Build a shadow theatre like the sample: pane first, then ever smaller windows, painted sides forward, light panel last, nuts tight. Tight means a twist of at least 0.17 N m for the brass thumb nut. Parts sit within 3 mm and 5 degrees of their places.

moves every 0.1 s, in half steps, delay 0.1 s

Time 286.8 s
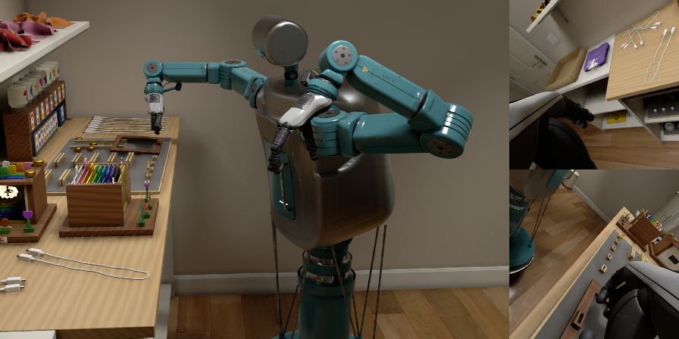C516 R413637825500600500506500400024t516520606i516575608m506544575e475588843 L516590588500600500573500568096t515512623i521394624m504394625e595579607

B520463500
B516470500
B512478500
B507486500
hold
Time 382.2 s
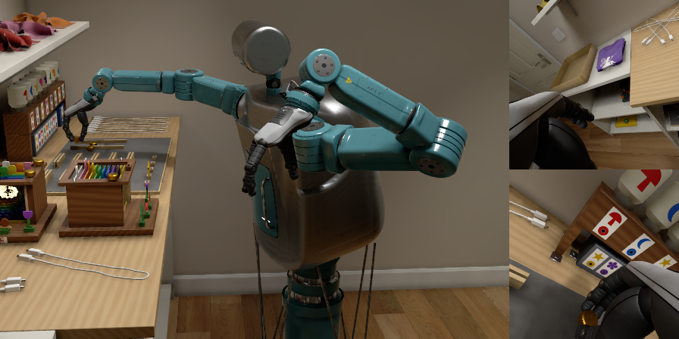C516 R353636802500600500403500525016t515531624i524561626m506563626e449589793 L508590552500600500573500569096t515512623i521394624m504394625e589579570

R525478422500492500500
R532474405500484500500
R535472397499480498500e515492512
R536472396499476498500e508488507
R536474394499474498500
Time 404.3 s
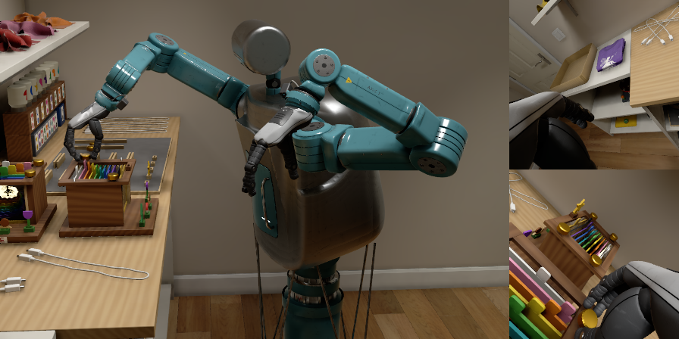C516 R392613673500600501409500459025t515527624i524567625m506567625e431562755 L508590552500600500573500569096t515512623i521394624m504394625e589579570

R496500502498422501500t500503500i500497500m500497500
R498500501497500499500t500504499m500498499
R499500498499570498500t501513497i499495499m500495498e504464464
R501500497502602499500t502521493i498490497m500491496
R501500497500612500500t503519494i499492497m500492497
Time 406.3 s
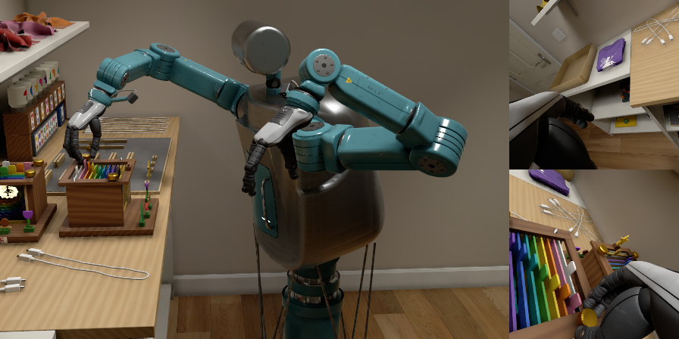C516 R392614673501600500416501445017t515532624i524564625m506564624e431564758 L508590552500600500573500569096t515512623i521394624m504394625e589579570

R499500498500610500500i499492498m499492497
R499498498499614503500t502517494e504458403
R499498498501616502500t502515495i499494498
R497498499503616501500t501507498i499497499m500497499e507482386
R497498499503616501500t501500500i500501500m501500500
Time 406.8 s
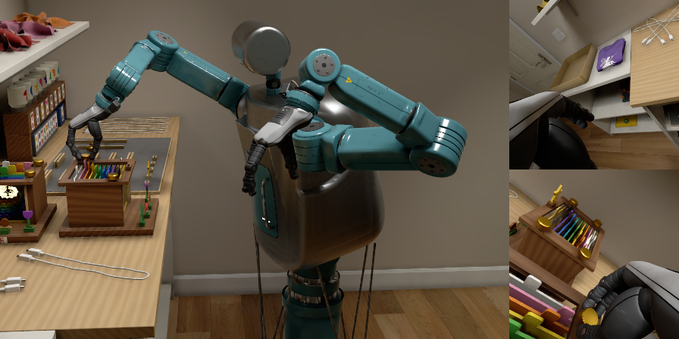C516 R392614673501600499406501533016t515532624i524563625m506564624e431555734 L508590552500600500573500569096t515512623i521394624m504394625e589579570

R500498500501558502500t500499500m501501500
R500498500501468502500t500499500i500502500m500502500
R499498503500406500500m500502500e497494587
R500500504500388500500
R501500502500386500500m500499500
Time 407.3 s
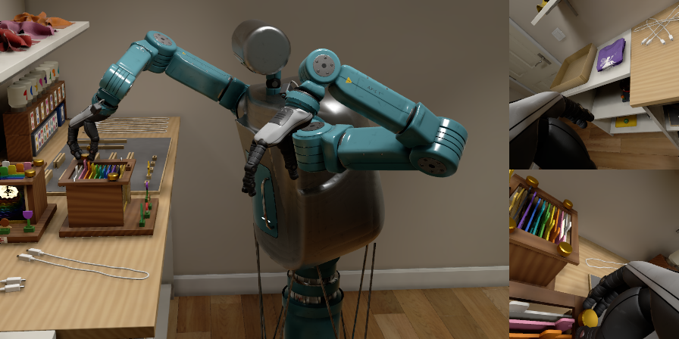C516 R392613673500600500402500517022t515529624i524565625m506567625e431556740 L508590552500600500573500569096t515512623i521394624m504394625e589579570

R500500500500386500500t501499501i500502501m500501501e499532604
R500500500498388501500i500497501m500496501
R499500503498392501500t500501500i500501500m500501500
R498500501498434501500t501513497i499494499m500494498
R498500501500514500500t502522493i498491497m500491496e504488494
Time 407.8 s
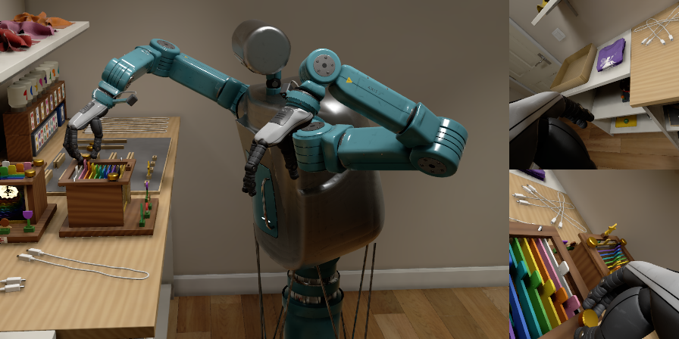C516 R392613673500600500424500435022t515529625i524565625m506566625e431566760 L508590552500600500573500569096t515512623i521394624m504394625e589579570

R501500497500578500500
R501498497500604500500t502516495m500494498
R499498498500612500500t502514496i499494498e504456411
R499498498500614500500t502512497m500495499
R499498498501616502500t502511497i500496499m500496499e506478389
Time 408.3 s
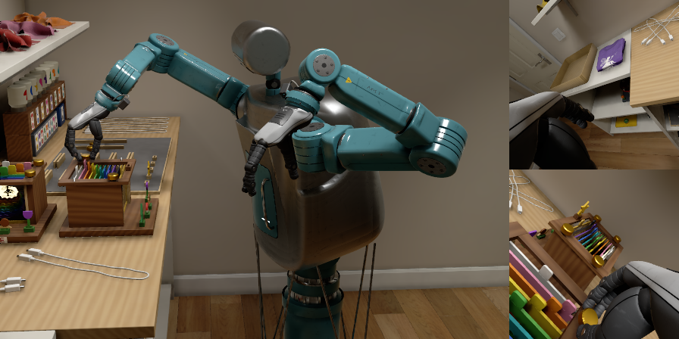C516 R392614673501600500400501505017t514532624i524564625m506563624e431556741 L508590552500600500573500569096t515512623i521394624m504394625e589579570

R499498498501616502500t502509497m500497499
R499498498503600501500t502508498i499497499m500498499
R500498500502558499500t502507498i499498499
R500498500500520500500t502506498
Rt502504499i500498500m500498500
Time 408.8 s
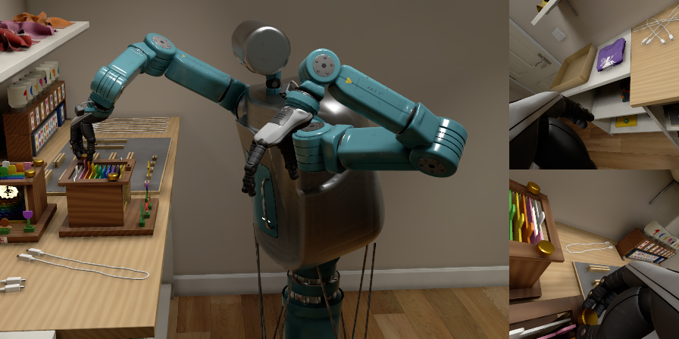C516 R392614673500600500432500574018t514531624i524564625m507564625e431557723 L508590551500600500573500569096t515512623i521394624m504394625e589579570

Rt502505499
Rt502507498i499497499m500498499
Ri499497499
Rt502506499m500497499
hold
Rt502508498i499496499
Rt503507498
R500498500i500497500
Rt502505499
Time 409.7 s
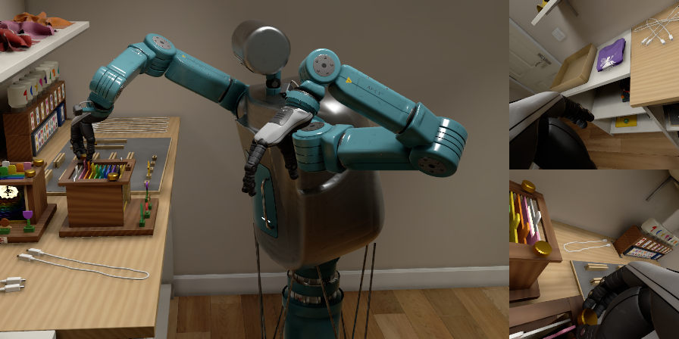C516 R392613673500600500433500574018t515531624i524564625m507564625e431557723 L508590552500600500573500569096t515512623i521394624m504394625e589579570

R500498500500498500500t501502500i500499500m500499500
R500498500500492500500t499500500i499500499m500501500
R500500500500462500500t500499500i499501500e501488533
R498500501500422500500t500499500i500502500m500502500
R499500503500396500500t500498500i500503500m500502500
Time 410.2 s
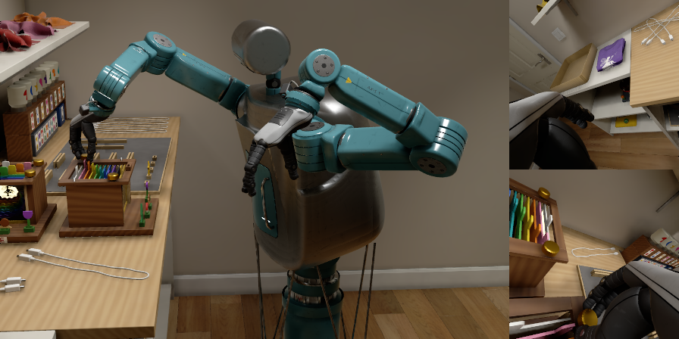C516 R392613673500600500409500542022t515529625i524566625m507566625e431555730 L509590551500600500573500569096t515512623i521394624m504394625e589579570

R499500503499390498500t500498500i500502500m500502500e496510606
R501500502499390498500i500500499
R501500502500388500500t500503500i500499500m500499500
R501500502500390500500t500502499i500501500m500499500e497544582
R498500501499396498500t500509498i500498500m500496499
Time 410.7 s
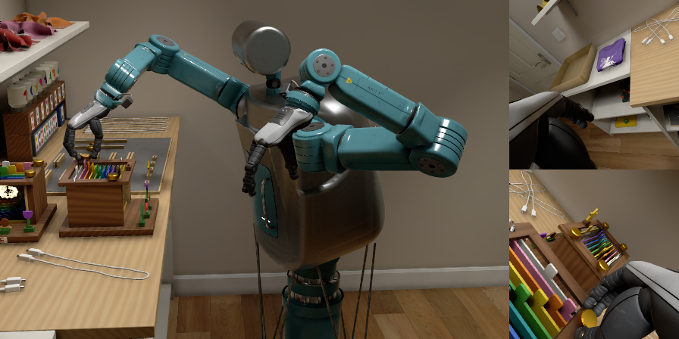C516 R392613673500600501416501446022t515529624i524567625m507567625e431562756 L508590552500600500573500569096t515512623i521394624m504394625e589579570

R497500499497444499500t500502500i500496500m500496500
R497502499498524501500t500506499i500498500m500497499
R499502498500584500500t500514496i499496499m499495498e506456454
R501500497500608500500t501519494i499494498m499494497
R499500498500614500500t503515495i499496498m500496498
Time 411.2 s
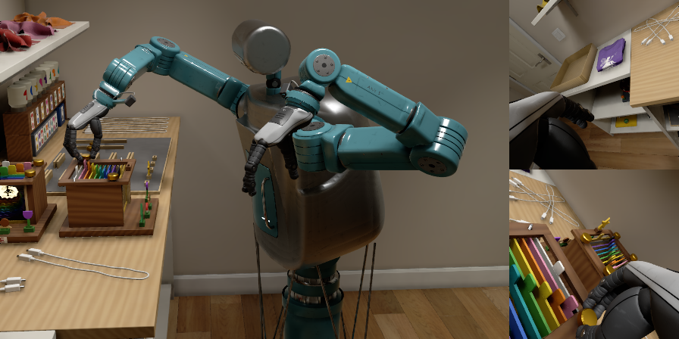C516 R392613673501600500403501476017t514532624i523564625m506564625e431559751 L509590552500600500573500569096t515512623i521394624m504394625e589579570

R497500499500614500500t503514496i499495499m500495498e503470397
R497498499501614502500t502508498i500497499m500497499
R497498499501616502500t500502500i500499500m500499500e509492385
R499498498501582502500t499500500i500501500m500501500
R500498500501496502500t500499500i500502500m500502500
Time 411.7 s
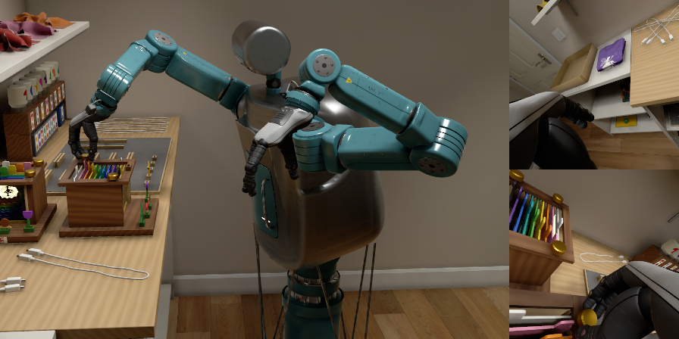C516 R392613673500600500423500564020t513530624i524565625m506565625e432555726 L508590551500600500573500569096t515512623i521394624m504394625e589579570

R499500503500422500500t501499500i500503500m500502500
R499500503500392500500t501499500m500502500e495504604
R501500502500386500500t500499499i500501500m500501500
R500500500500386500500i500499500e498530605
R499502503499388498500t501501500i500497501m500496501
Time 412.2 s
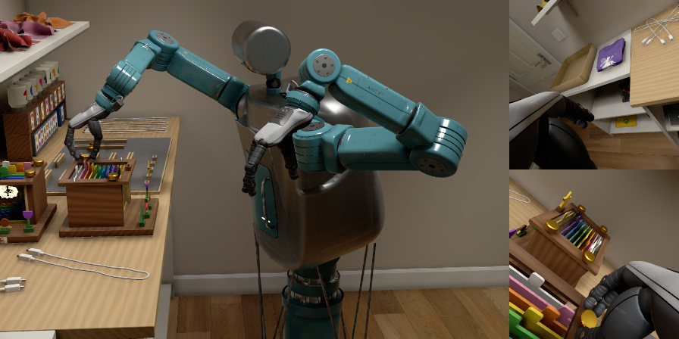C516 R392613673500600500402500482023t514528624i524567625m506567625e431558750 L508590552500600500573500569096t515512623i521394624m504394625e589579570

R498500501499394498500t501499500
R498500501500412500500i500499500m500499500e498538548
R500500500498484501500t501508498i500497499m500497498
R500500500500558500500t502517496i499494498m500494497
R501500497500598500500t502521494i499491497m500491496
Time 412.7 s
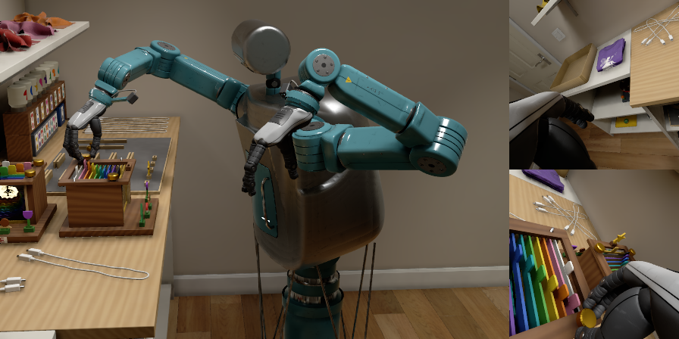C516 R392613674500600500414500448018t514531624i524564625m506564625e431563757 L508590552500600500573500569096t515512623i521394624m504394625e589579570

R499500498500612500500t503518494e504454415
R499500498500616500500t503516495
R499498498501616502500t502513497i499494499m499493498e509468390
R499498498501614502500t501505498i499498499m500497499
R499498498503608501500t500500499i500501500m500501500
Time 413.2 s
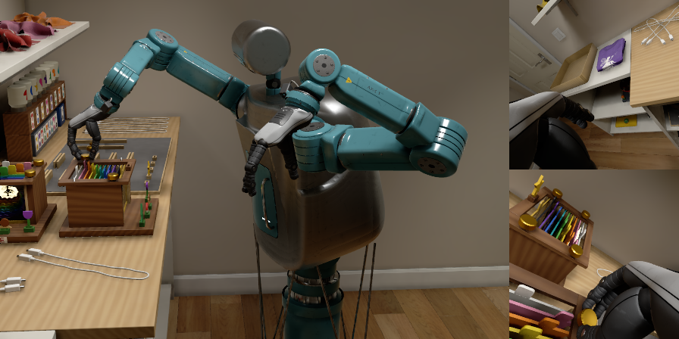C516 R392613673500600499417501555018t514531624i524563625m506564625e432554732 L508590552500600500573500569096t515512623i521394624m504394625e589579570

R499500498503540501500t500499500i500501500m500501500
R500500500500452500500t501499500i500502500m500502500e500492545
R502500504500400500500i500502500
R502500504500388500500m500501500
R500500500500386500500e495526608
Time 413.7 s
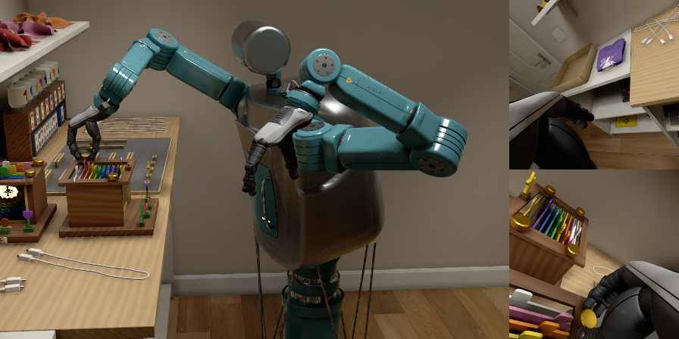C516 R392613673500600500400500503022t514529624i524566625m506566625e431556741 L508590552500600500573500569096t515512623i521394624m504394625e589579570

R498500501499386498500t501500501m500499501
R499500503499392498500t501501500i500501500m500499500
R498500501498398501500t502512497i499495499m500494498e496548563
R497500499498444501500t502523492i498490497m500489495
R498500501498522501500t502525491i498488497m500489495
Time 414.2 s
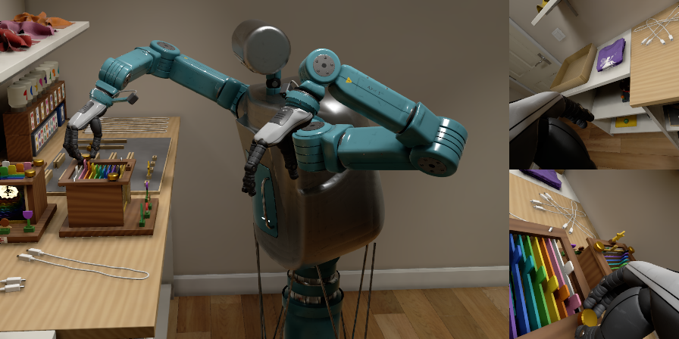C516 R392613673500600500426500433018t516531624i523564624m506563624e431565760 L508590552500600500573500569096t515512623i521394624m504394625e589579570

R499498498500580500500t501522492i499491497m499491496e505458453
R499498498500604500500t501520493i499491498m499492497
R499498498500612500500t501518494i499493498e505454410
R497496499500614500500t501517495m500493498
R497498499503614501500t501515495i499494498m500494498
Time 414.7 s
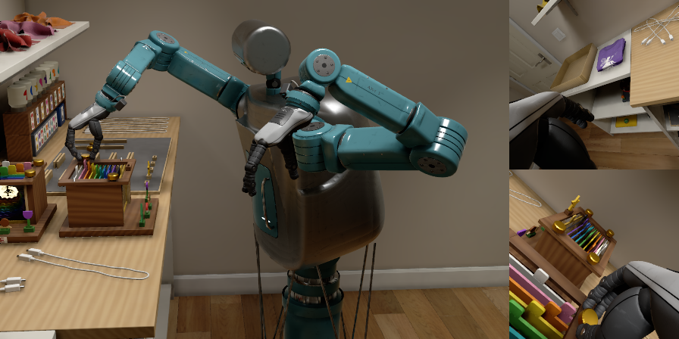C516 R392614673501600500403501525017t515531624i524563624m506563625e431555741 L508590551500600500573500569096t515512623i521394624m504394625e589579570

R498498501503614501500t501514496i499495499m500495498e509492390
R500498500501600502500t501512496i499496499
R500498500501558502500i499497499m500496498
R501498502500520500500t501510497
hold
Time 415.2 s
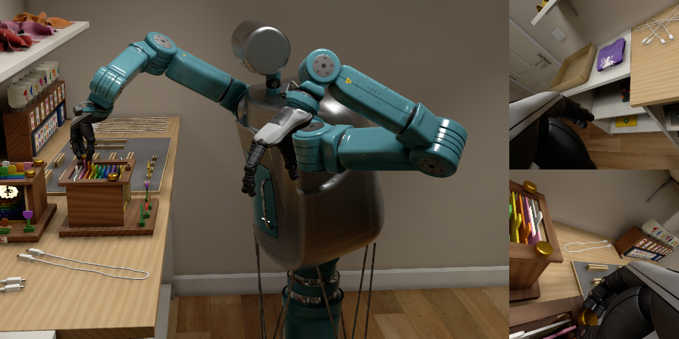C516 R392613673500600500433500574018t515531624i524564625m506564625e432556722 L508590552500600500573500569096t515512623i521394624m504394625e589579570

Rt501511497
R501498502500498500500t501508498i500497499m500497499
R501498502500494500500t500502500i500499500m500499500
R500500500500478500500t500499500i500501500m500501500
R498500501500440500500t500499500i500502500m500502500
R499500503499406498500t500498500i500502500m500502500e496492588
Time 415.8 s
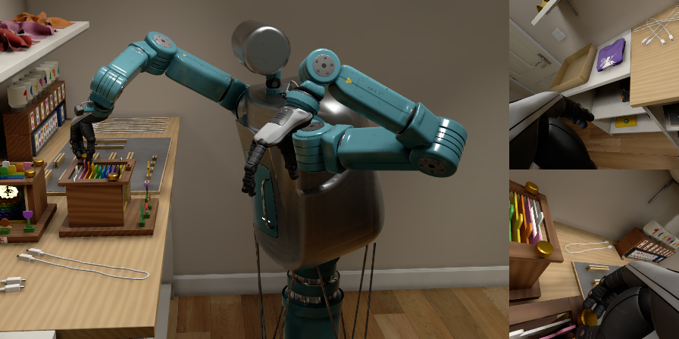C516 R392614673500600500419500559021t515529624i524565625m506565625e432555728 L508590551500600500573500569096t515512623i521394624m504394625e589579570

R501500502499392498500
R501500502500388500500i500499500
R500500500500388500500t499500499e497530603
R500500500499390498500t500503500i500498501m501497500
R500500500497394499500t500501500i500502501m501500500
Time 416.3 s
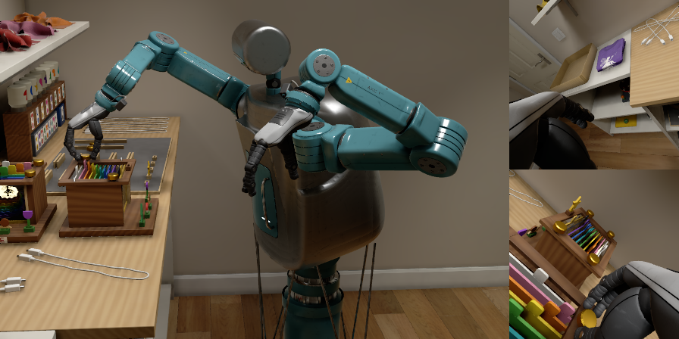C516 R392613673500600501404501473023t515528624i524565625m506566625e431560754 L508590552500600500573500569096t515512623i521394624m504394625e589579570

R498500501497410499500t501509498i499498499m500497499e498540553
R498500501498480501500t501517495i499494498m499493497
R499500498500554500500t501519494i499492498m499492497
R501498497500596500500t501518494
R499498498500610500500i499493498e504452417
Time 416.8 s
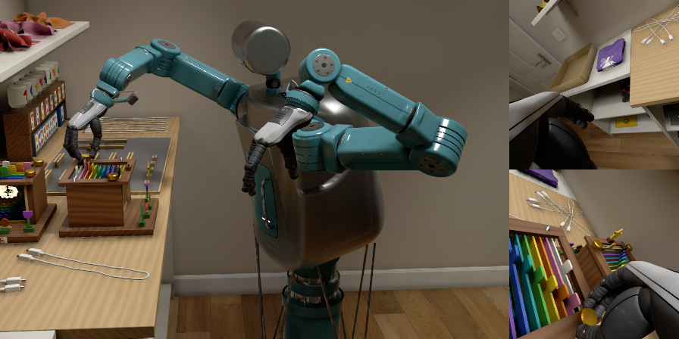C516 R392614674501600501411501455016t514532624i524564625m506563624e431560754 L509590552500600500573500569096t515512623i521394624m504394625e589579570

R498498496498614501500t503516495m500493498
R498498496501616502500t503514496i499494498m500494498e507470391
R497498499501616502500t501507498i499497499m500497499
R499498498501614502500t500500499i500501500m500501500
R499498498501550502500t500499500i500502500e504502451
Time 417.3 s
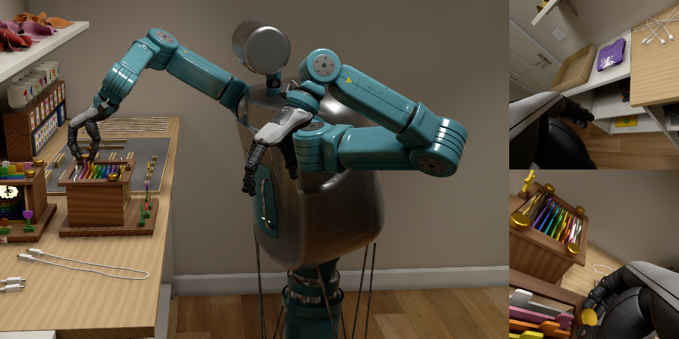C516 R392614673501600499415501553017t514531624i524564625m506563624e432555728 L508590551500600500573500569096t515512623i521394624m504394625e589579570

R500498500501460502500t501499500i500502500m500502500
R499498503500404500500t501499500i500502500e497494587
R499500503500390500500m500501499
R500502500500388500500
R501502502500386500500t501499501i500501501m501501501e496538601
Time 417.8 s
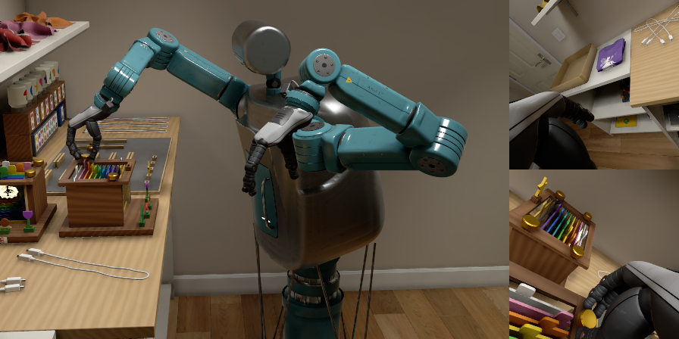C516 R392613673500600500400500494023t514529624i524567625m506566624e431557746 L508590551500600500573500569096t515512623i521394624m504394625e589579570

R499500503500390500500i500497501m501498502
R498500501497398499500m500497501
R497500499497438499500t501505499i500498499m500499499
R498500501500514500500t501516496i499494498m499495497e504488494
R502500499502574499500t502525492i499490497m500490496
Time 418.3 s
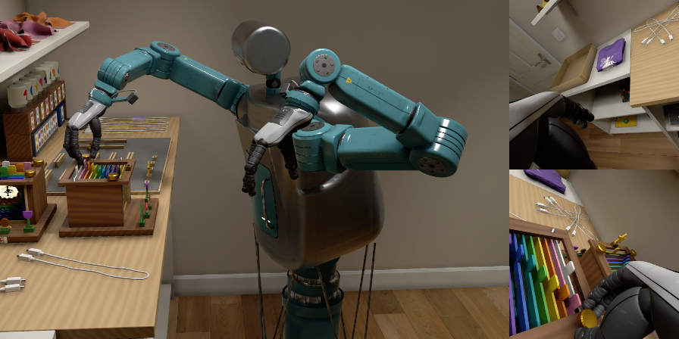C516 R392613673500600500425500434020t515529624i524564625m506564625e431564759 L508590552500600500573500569096t515512623i521394624m504394625e589579570

R501500497500602500500t502521493m500491497e506448429
R499498498500612500500t503517494i499492497
R499498498501616502500t504515495i498494498m500494498
R499498498501616502500t502510498i499496499m500496499e506478389
R499498498501614502500t500503500i500499500m500499500
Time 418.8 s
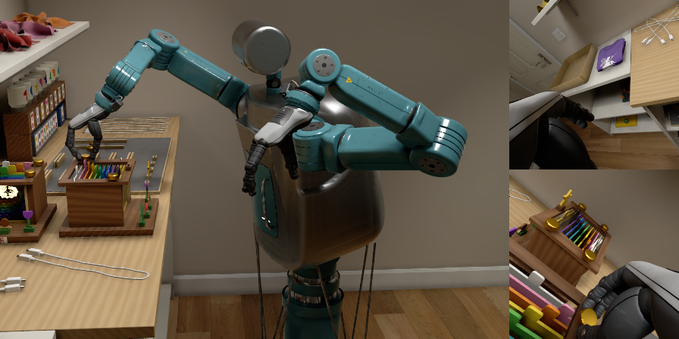C516 R392614673501600499406501534017t514531624i524563625m507563625e432554736 L508590552500600500573500569096t515512623i521394624m504394625e589579570

R499498498503592501500t499500500i501500500m500501500
R499500498502512499500t500500499i500501500m500501500
R500500500500432500500t501499500i500502500m500502500e498494562
R502498504500394500500t501498500i500503500
R502500504500388500500m500502500e497512607
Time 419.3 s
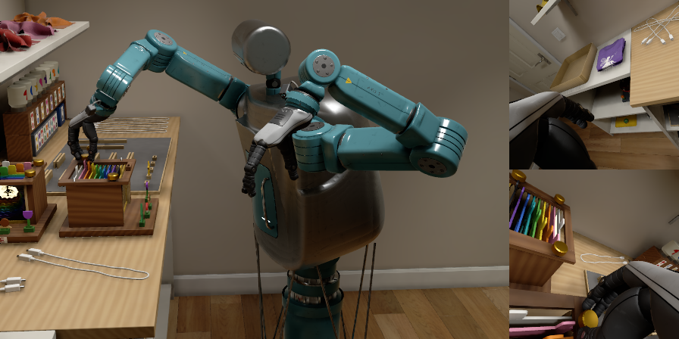C516 R392613673500600500407500537022t514529624i524564625m507566625e432554737 L508590552500600500573500569096t515512623i521394624m504394625e589579570

R500500500500386500500m500500499
R500500500500388500500t502503500i499497500m500497500
R499500503499394498500t502505499i499499500m500499500e497544578
R498502501499404498500t502512497i499496499m499496499
R498500501498466501500t502519494i499492498m499492497
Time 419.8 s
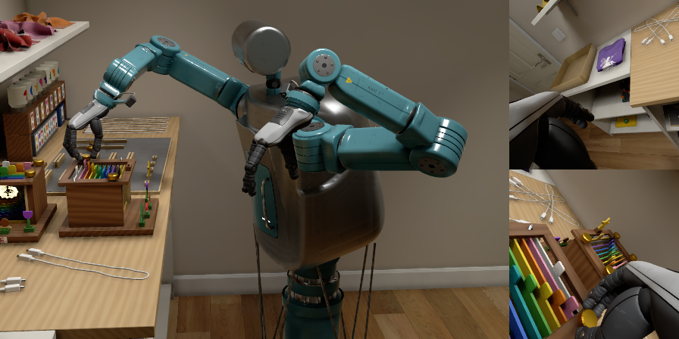C516 R392613673500600501424501435019t515531624i524565625m506565625e431564759 L508590552500600500573500569096t515512623i521394624m504394625e589579570

R498500501498542501500t501519494
R499498498500590500500i499492497e506454445
R499500498500608500500t500516495i498492498
R497498499500614500500t501514496i498494498m500494498e506456402
R497498499500614500500t501513496m500495498
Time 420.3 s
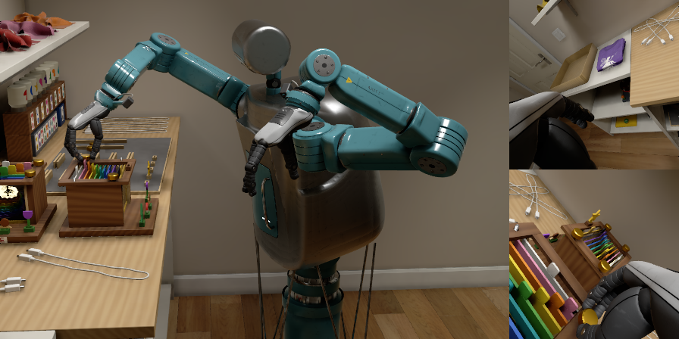C516 R392614673501600500400501490016t515532624i524563625m506564624e432556745 L508590552500600500573500569096t515512623i521394624m504394625e589579570

R498498501501614502500t501512497i499495499
R498498501503614501500t501511497i499496499m500496499e507500391
R500498500503588501500t500510497m500497499
R500500500501544502500t500509497i500497499m500498499
R501500502t500508498
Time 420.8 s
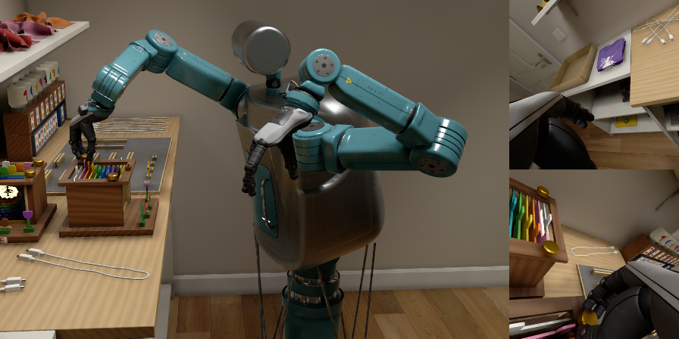C516 R392614673500600500431500573017t514532624i523564625m506564625e432555722 L508590551500600500573500569096t515512623i521394624m504394625e589579570

Rt501507498i500497499
Rt501508498
R501498502500496500500t500504499i499499500m500499500
R501498502499494498500t499500500i499500500m500499500
R501500502499470498500t500499500i500501500m500501500
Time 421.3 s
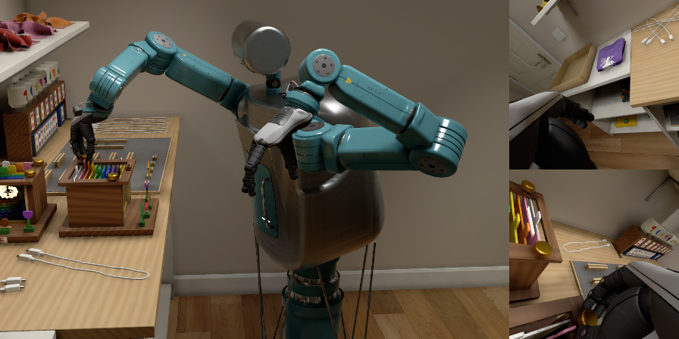C516 R392613673500600500432500573018t514531624i524564625m506565625e432555723 L508590551500600500573500569096t515512623i521394624m504394625e589579570

R499500503500428500500t500498500i500501500m500502500e498488566
R499500503500398500500t500498500i500502500m500503500
R501500502500390500500e496506606
R500500500500388500500i500501500m500500499
R500498500500388500500m500499500e496534601
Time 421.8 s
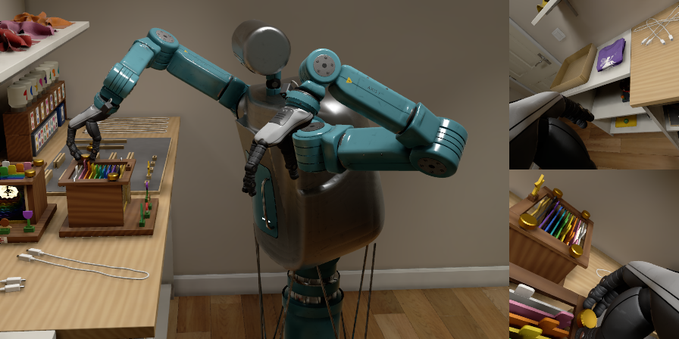C516 R392614673500600501400500497024t514528624i524567625m506567625e432556745 L508590552500600500573500569096t515512623i521394624m504394625e589579570

R500500500497390499500t501503500i500496500m501496501
R500500500497394499500
R498500501498428501500t501502500i499500500m500501500e498532539
R498500501498504501500t501507498i499499499m500499498
R500500500500570500500t501513496i499496498m499496497
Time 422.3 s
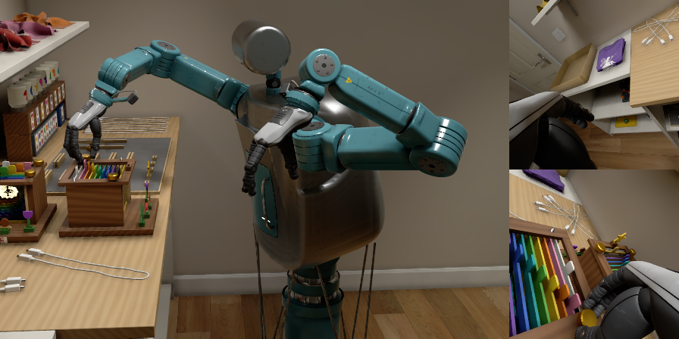C516 R392614674500600500425500434021t515529625i523565625m507565625e432563759 L508590552500600500573500569096t515512623i521394624m504394625e589579570

R501500497500602500500t501513496i500494498e505452430
R498498496500612500500t502515495i499493498m500494498
R498496496500614500500t503516495i499492498m500494498e506462393
R499496498501616502500t503512497i499494499m500496499
R499496498501616502500t501504499i500498500m500499500
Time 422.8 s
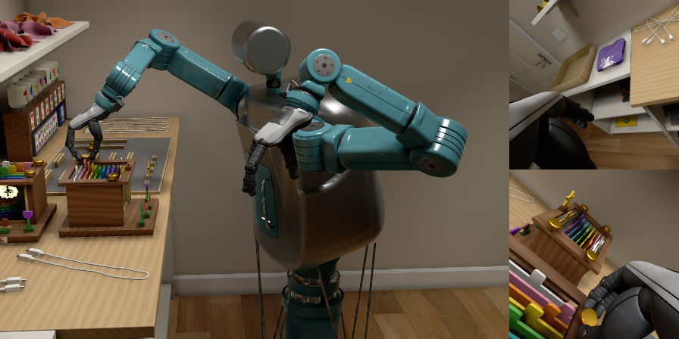C516 R392614673501600500402501521017t513532624i523564625m506563624e432554736 L508590552500600500573500569096t515512623i521394624m504394625e589579570

R499498498501600502500t501499500i500501500m500501500e509500403
R499498498501522502500t501499500i500502500m500502500
R500498500501438502500t502499500i500503500
R500500504500396500500
R499500503500388500500i500501500e494514607
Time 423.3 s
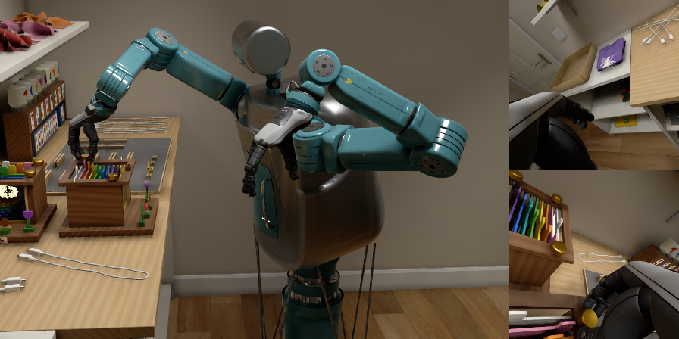C516 R392613673500600500408500539022t513529624i524566625m506566624e432554737 L508590552500600500573500569096t515512623i521394624m504394625e589579570

R500500500500386500500i500499500m500499500
R500498500499386498500t502500500m500499501e498538600
R499500503499392498500i500496500m500497501
R498500501498400501500t501499500
R497500499498458501500t501507499i500498500m500498499
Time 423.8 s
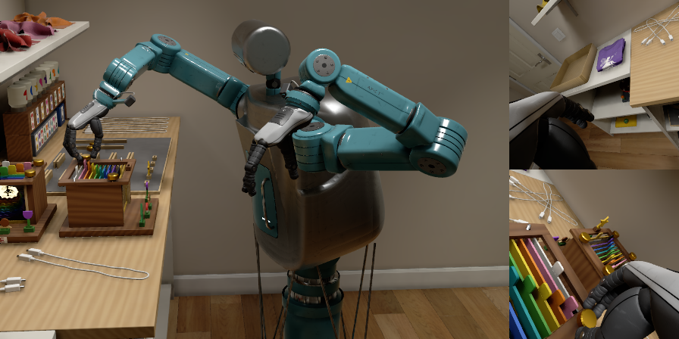C516 R392613673500600501424500436021t515528624i524564625m506564626e431564759 L508590552500600500573500569096t515512623i521394624m504394625e589579570

R500500500500536500500t502518495i499494498m500493497e504478482
R502500499500588500500t502523493i498492497m500492496
R501500497500608500500t502516495i499493498m500494497e506450425
R499498498500612500500t504517495i498491498m499491497
R499498498501614502500e506468393
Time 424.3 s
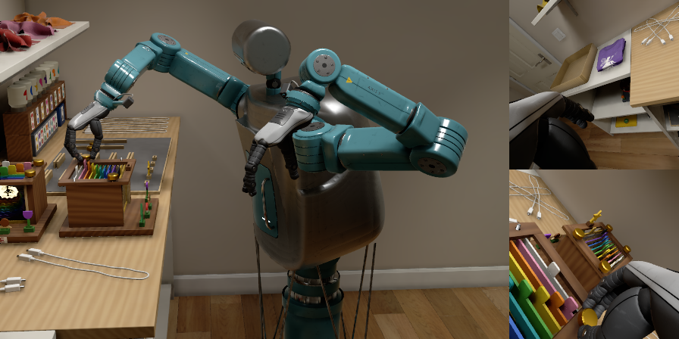C516 R392614673501600500400501498016t511532624i524563625m506563624e432556746 L508590552500600500573500569096t515512623i521394624m504394625e589579570

R499496498501616502500t504510498i499495499m500495499
R499498498503616501500t501501500i500501500m501500500e510494389
R500498500503572501500t502499500i500502500m501501500
R501498497501484502500t503498500i500503500m500502500
R501500502500416500500i500502499m500502499
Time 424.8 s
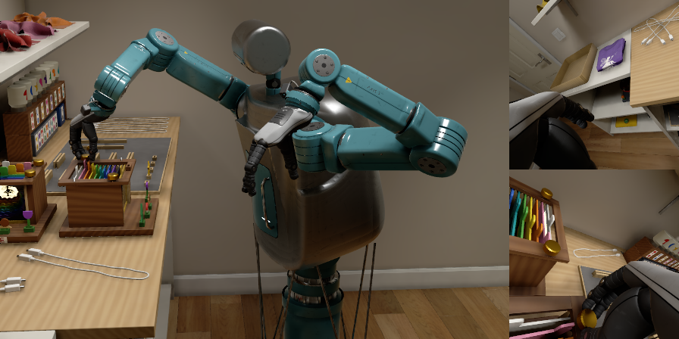C516 R392614673500600500423500563020t510530624i524565625m507565625e433553728 L508590551500600500573500569096t515512623i521394624m504394625e589579570

R499500503499390498500t501499500i500502500e495504604
R498500501500388500500i500501500
R500500500500386500500
R501500502500388500500t504500501i500497501m500497501e495544590
R499500503499394498500
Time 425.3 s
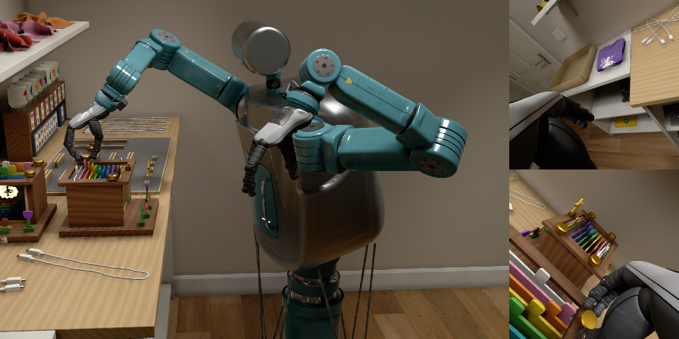C516 R392613673500600500405500470023t512528624i524567625m507566624e432559754 L508590552500600500573500569096t515512623i521394624m504394625e589579570

R498500501499418498500t503500500i500496500m500496500
R497502499498490501500t502512497i499495498m499496498
R500502500500560500500t502520494i499492497m499493497e506466468
R504498498500598500500t501517495i499494498m499496498
R501498497500610500500t504517495i499492498m500493497
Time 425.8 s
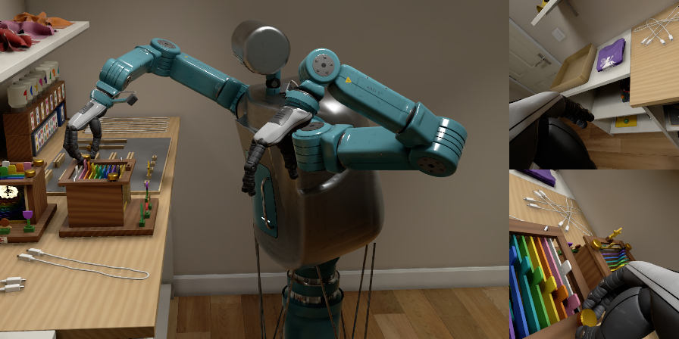C516 R392614673501600500410501457016t513532624i524563625m506563625e432559753 L508590552500600500573500569096t515512623i521394624m504394625e589579570

R497498499501614502500t507515496i498493498e506460398
R497498499501616502500t508513496
R498496501501616502500t508512497i498496499m500493498e509486385
R498496501501612502500t508511497i499497499m500495498
R502496499501576502500t507510498
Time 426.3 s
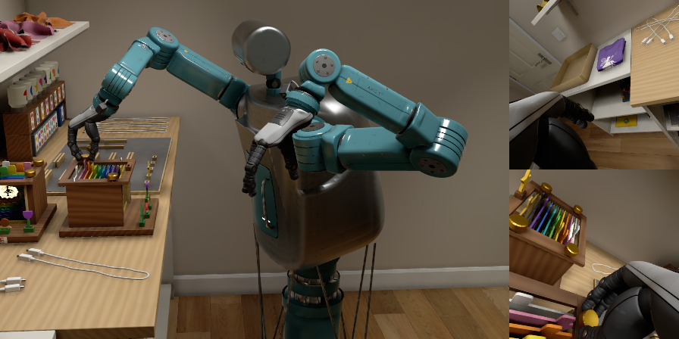C516 R392614673500600500417500556016t512531624i524562625m506563625e433554726 L508590551500600500573500569096t515512623i521394624m504394625e589579570

R501498497500532500500t508509498i499497499m500497499
Rt506507499i499497499
hold
Rt503507498m500497499
R500498500500496500500t500503499i500499499m500499499
